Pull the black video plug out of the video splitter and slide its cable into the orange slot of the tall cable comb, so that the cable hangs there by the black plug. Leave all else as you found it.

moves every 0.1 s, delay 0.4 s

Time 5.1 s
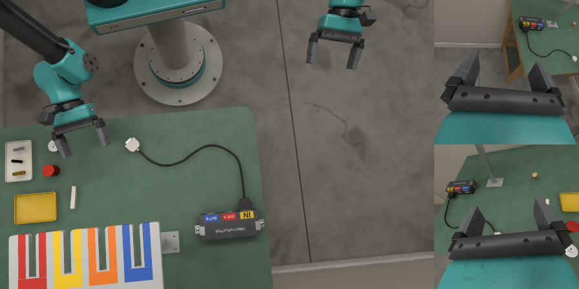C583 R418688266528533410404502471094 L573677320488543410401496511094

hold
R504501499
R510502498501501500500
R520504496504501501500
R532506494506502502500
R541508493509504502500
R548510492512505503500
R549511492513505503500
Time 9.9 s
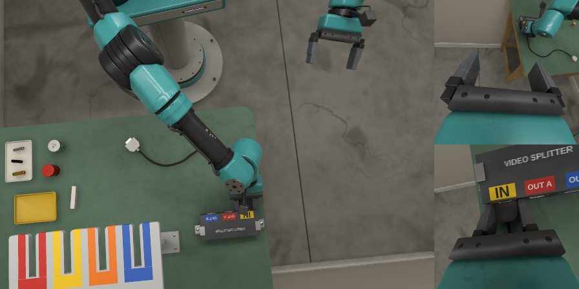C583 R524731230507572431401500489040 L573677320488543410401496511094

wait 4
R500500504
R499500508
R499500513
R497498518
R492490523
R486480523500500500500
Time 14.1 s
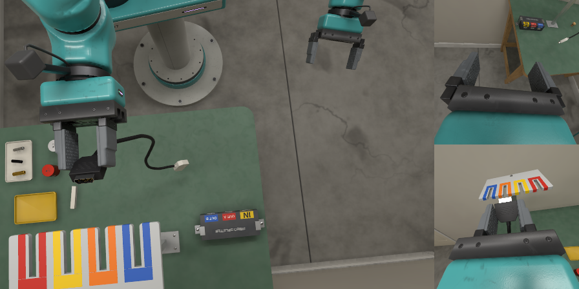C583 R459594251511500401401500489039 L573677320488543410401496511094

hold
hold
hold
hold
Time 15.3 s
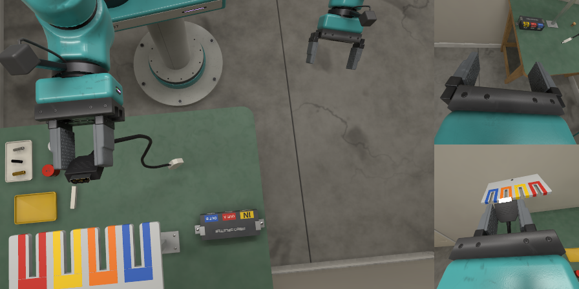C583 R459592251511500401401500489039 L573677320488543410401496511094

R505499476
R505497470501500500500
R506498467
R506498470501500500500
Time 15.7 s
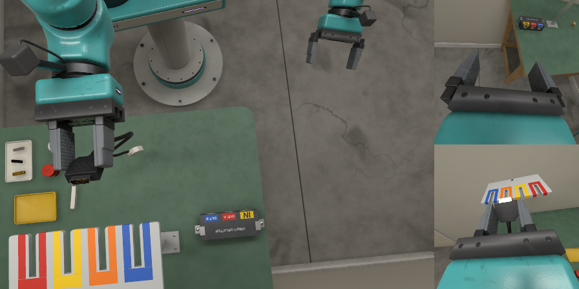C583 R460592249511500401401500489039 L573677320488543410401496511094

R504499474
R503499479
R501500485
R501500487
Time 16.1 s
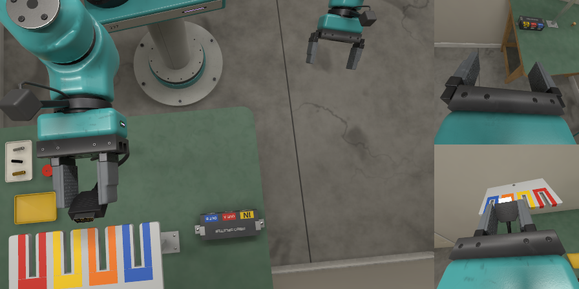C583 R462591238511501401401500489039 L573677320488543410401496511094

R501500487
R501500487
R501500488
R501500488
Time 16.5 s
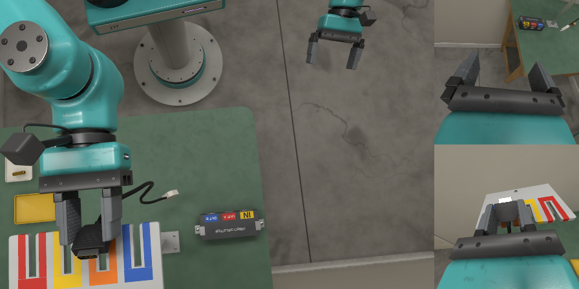C583 R464591229511502401401500489039 L573677320488543410401496511094

R501501489
R501503489
R501503492
R501504494
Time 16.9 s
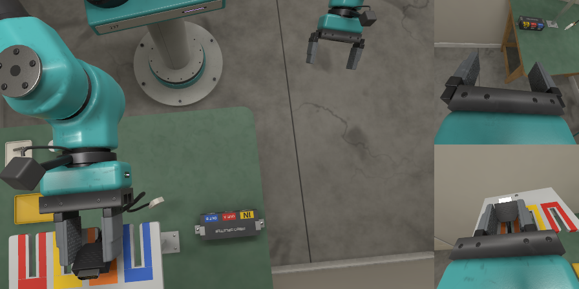C583 R464591223511502401401500489039 L573677320488543410401496511094

hold
R500501499
hold
hold
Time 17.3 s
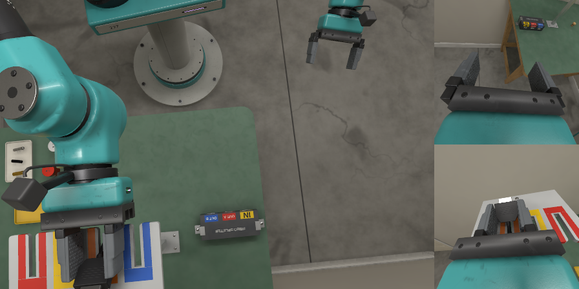C583 R465592218511502401401500489039 L573677320488543410401496511094

hold
R500500500500500500525
hold
hold
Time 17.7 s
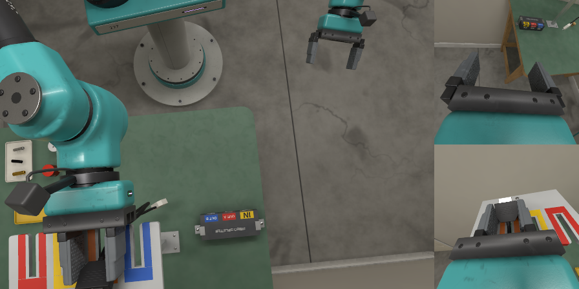C583 R465593218511502401401500489039 L573677320488543410401496511094

hold
hold
hold
R500500501500500500504
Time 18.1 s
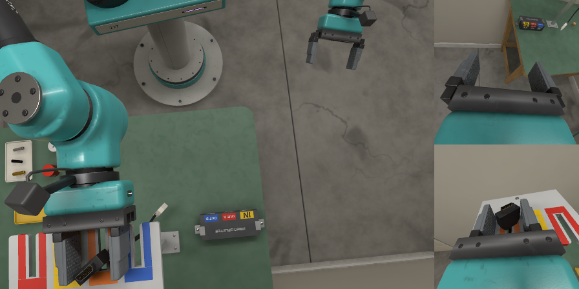C583 R465593218511502401401500489058 L573677320488543410401496511094

R499499506
R499498514500500500510
R498497524
R497496534500500500513
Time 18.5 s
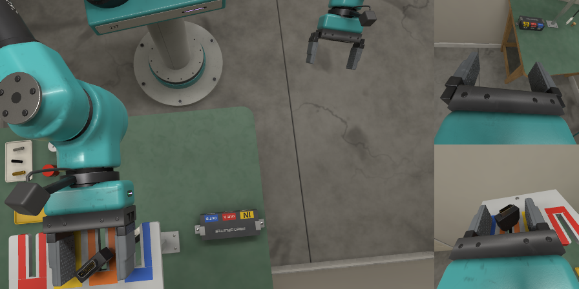C583 R465593218511502401401500489065 L573677320488543410401496511094

R496494541
R496494544501500500507
R496494543
R497495537
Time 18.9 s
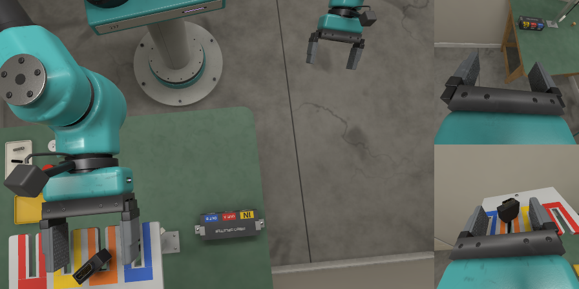C583 R464592224511502401401500489078 L573677320488543410401496512094

R498497525
R499498515
R499500507
hold
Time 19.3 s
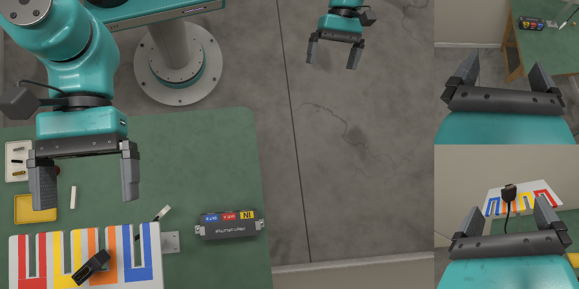C583 R462589244511502401401500489094 L573677320488543410401496512094

R500500500
hold
hold
hold
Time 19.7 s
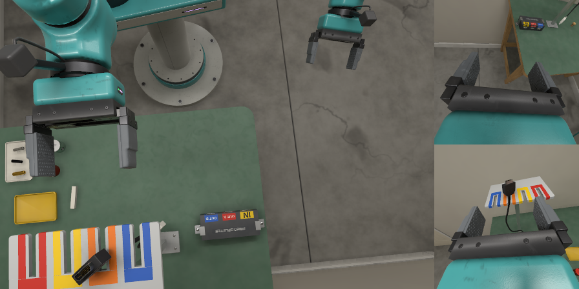C583 R461588250511502401401500489094 L573677320488543410401496512094

hold
hold
hold
hold
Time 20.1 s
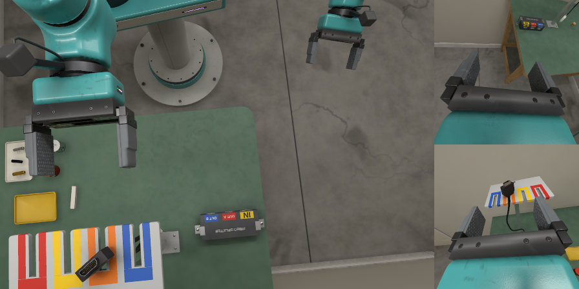C583 R461588250511503401401500489094 L573677320488543410401496511094

hold
hold
hold
hold
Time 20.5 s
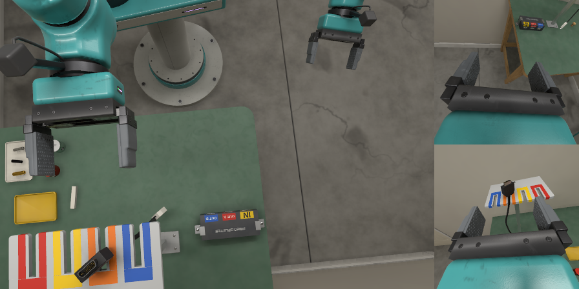C583 R461588250511503401401500489094 L573677320488543410401496511094

hold
hold
hold
hold
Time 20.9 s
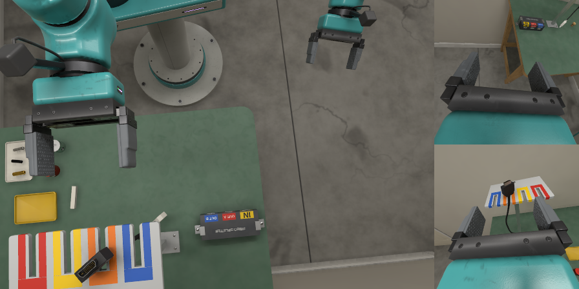C583 R461589250511503401401500489094 L573677320488543410401496511094

hold
hold
hold
hold
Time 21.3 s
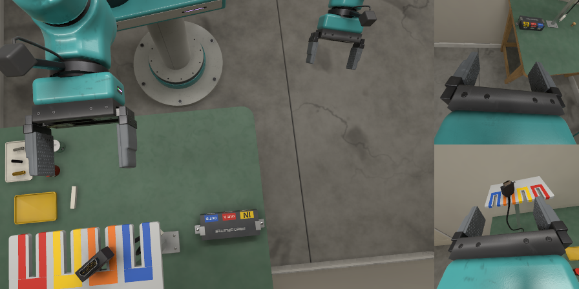C583 R461588250511503401401500489094 L573677320488543410401496511094

hold
hold
hold
hold
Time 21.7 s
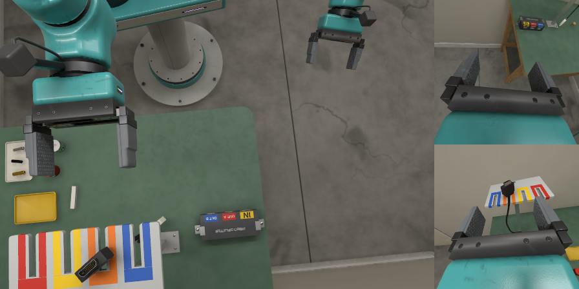C583 R461588250511503401401500489094 L573677320488543410401496511094

hold
hold
hold
hold
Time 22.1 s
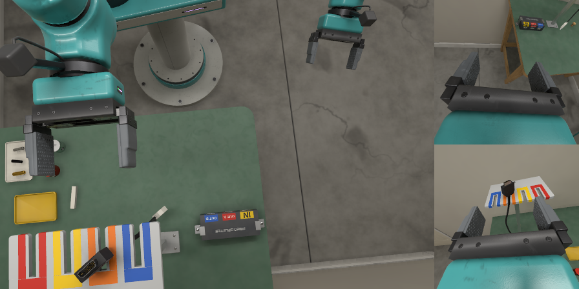C583 R461588250511503401401500489094 L573677320488543410401496511094

hold
hold
hold
hold
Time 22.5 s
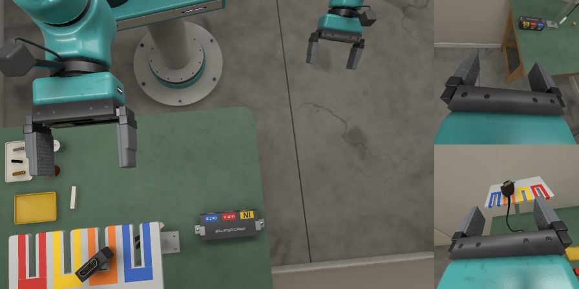C583 R461588250511503401401500489094 L573677320488543410401496511094

hold
hold
hold
hold
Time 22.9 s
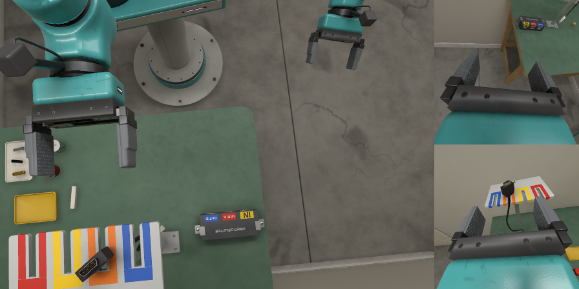C583 R461588250511503401401500489094 L573677320488543410401496511094

hold
hold
hold
hold
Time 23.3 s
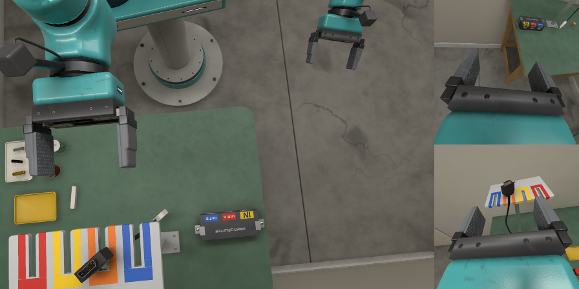C583 R461588250511503401401500489094 L573677320488543410401496511094

hold
hold
hold
hold
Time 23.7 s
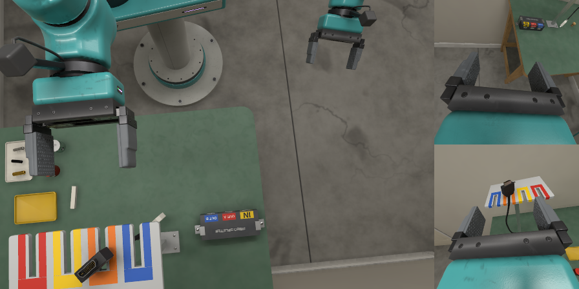C583 R461588250511503401401500489094 L573677320488543410401496511094

hold
hold
hold
hold
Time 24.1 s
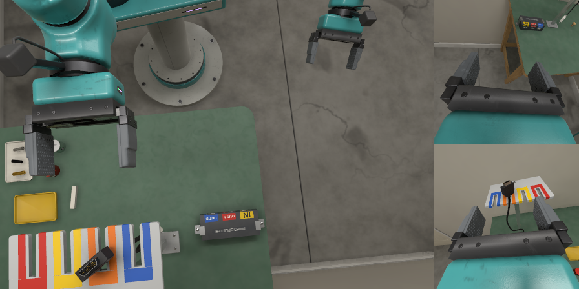C583 R461588250511503401401500489094 L573677320488543410401496511094

hold
hold
hold
hold
